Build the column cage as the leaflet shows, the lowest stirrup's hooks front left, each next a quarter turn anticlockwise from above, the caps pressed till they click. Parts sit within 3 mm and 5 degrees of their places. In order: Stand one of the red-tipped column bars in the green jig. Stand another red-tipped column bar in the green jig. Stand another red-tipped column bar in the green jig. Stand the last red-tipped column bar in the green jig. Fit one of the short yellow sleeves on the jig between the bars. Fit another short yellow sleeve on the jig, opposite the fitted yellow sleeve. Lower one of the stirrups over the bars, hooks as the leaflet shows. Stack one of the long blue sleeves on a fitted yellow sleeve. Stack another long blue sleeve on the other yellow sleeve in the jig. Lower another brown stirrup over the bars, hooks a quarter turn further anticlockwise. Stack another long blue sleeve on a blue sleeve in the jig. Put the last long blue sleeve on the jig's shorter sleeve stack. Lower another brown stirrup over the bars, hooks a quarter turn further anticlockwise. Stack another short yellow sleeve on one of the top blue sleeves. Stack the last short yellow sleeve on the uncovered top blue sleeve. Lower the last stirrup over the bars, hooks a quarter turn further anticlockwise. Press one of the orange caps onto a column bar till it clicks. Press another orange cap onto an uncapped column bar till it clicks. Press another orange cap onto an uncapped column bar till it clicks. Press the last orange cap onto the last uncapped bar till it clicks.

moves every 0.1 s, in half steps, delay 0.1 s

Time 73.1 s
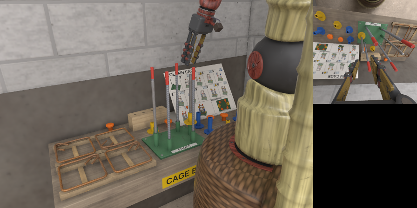C520 R535536477476593526416493446038e560417370

R441484519496556491500
R439484519499558492500
R439484519503560490500
R437484520505562490500
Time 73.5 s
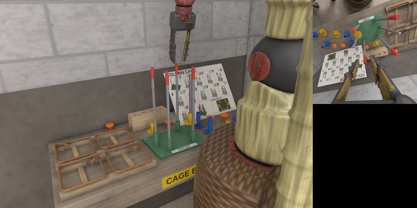C520 R523533482494596529402499482038e555417374

R433488522509566490500
R430496525513570490500
R426514525518570491500
R426540525522570489500
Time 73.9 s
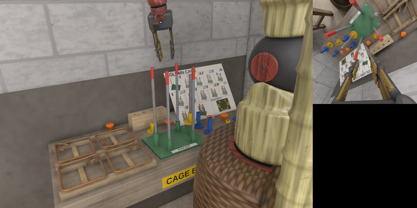C520 R509532487516594532404507527038e544420383

R431574522522564491500
R441604521523554493500
R456622515521542494500
R469632508518530495500
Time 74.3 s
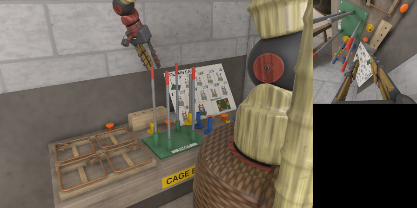C520 R495545492537587533425506566038e526432397

R480636504513520499500
R488638502509514501500
R494638500507508502500
R496638500504504500500
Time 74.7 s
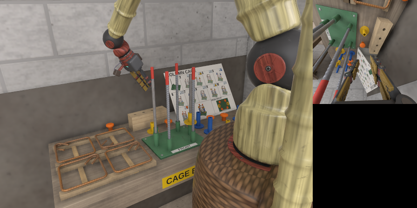C520 R490572494546582534438502578038e512449408

R501630497
R503614497
R505590496
R503566497
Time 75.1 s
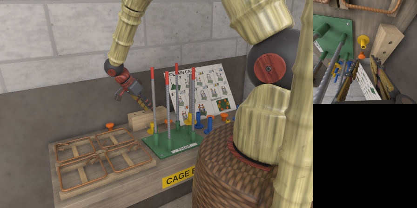C520 R489598494547581535440501580038e504465416

R503540497
R502516499
hold
hold
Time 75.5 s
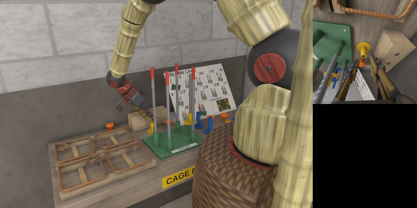C520 R489608494547581535440501580038e502471418

hold
R507516497
R512534498
R512548498498500501500
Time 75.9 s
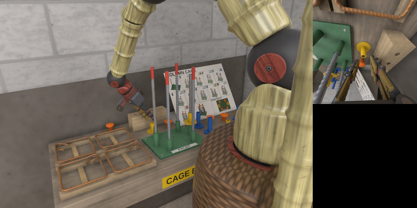C520 R489608494546582535439500580038e502472418

R504546499499500503462
R503538497
R501526497
R501510497
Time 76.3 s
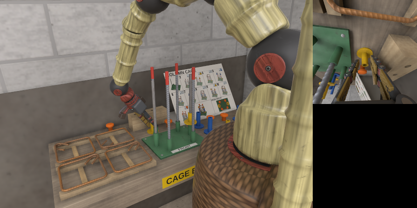C520 R491618494546582534440501580037e501478421

Re485506512
hold
hold
hold
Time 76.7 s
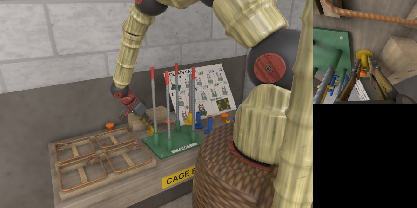C520 R491620494545582534440500580020e501479422

R499462498
R499424498
R497382499
R501366497
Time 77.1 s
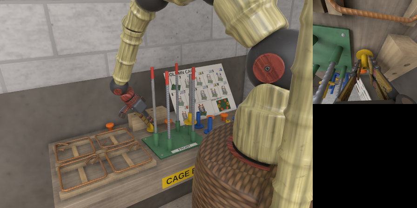C520 R490614494545582534439500579020e502474420

R501358497
R501358497499500498500
R502360495499498498500
R502358493
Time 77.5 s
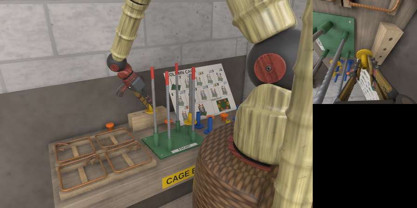C520 R491588493545583535439500579020e509456412

R502360489498496501500
R502358484498494501500
R503358480497490499500
R503360475497488499500
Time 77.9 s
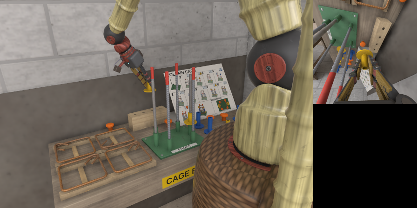C520 R491561492543583536436500577020e517441402

R505362468498484501500
R507366458498480501500
R509372441498472501500
R512384425498464501500
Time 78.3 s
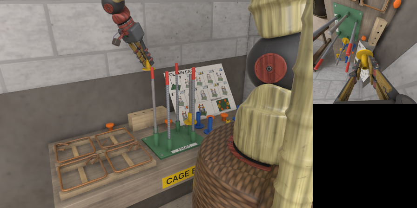C520 R491534486538584540428500569020e528427389

R515410402500452500500
R517444388502444499500
R516504393503446497500
R512556414503456497500e548490447
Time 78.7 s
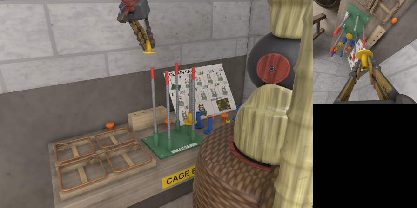C520 R494516468523583550410499543020e547417366

R506590448501472497500e508502488
R502590478499486498500
R503574492
R503550497
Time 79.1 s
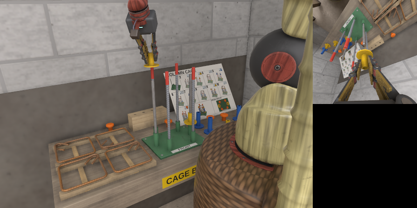C520 R495531456513582556403501523020e552416360

R505522496
hold
hold
hold
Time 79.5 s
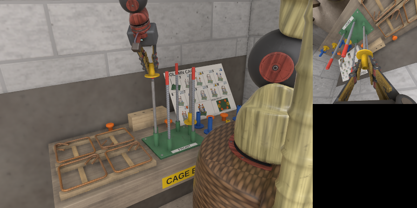C520 R495538455513582556403501522020e550418362

hold
hold
hold
R504496500
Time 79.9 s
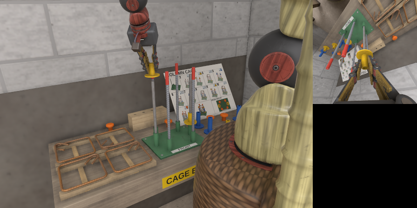C520 R495538455513582556403501522020e550418362

hold
hold
hold
R503512501
R503526501
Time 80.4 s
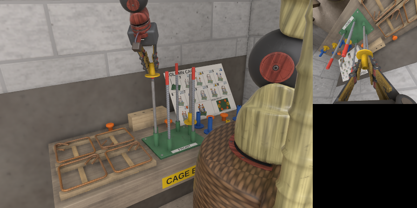C520 R496538456513582556403501522020e550418362

R503530501
R500524500
R501528497
R503538497
